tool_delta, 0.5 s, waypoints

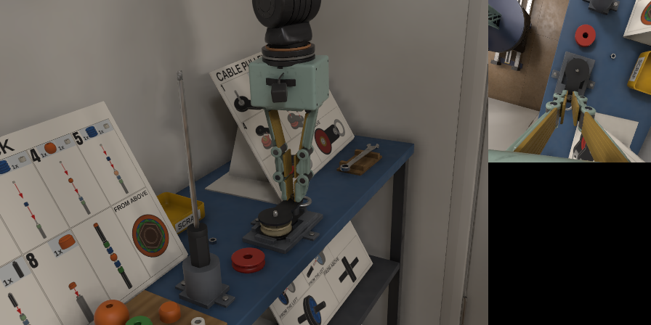R 64 424 900, 0 100 0, -90 0 43, 12. Camera 495, -3 38 92, 100 7 0

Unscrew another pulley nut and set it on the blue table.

R500500500500500406488
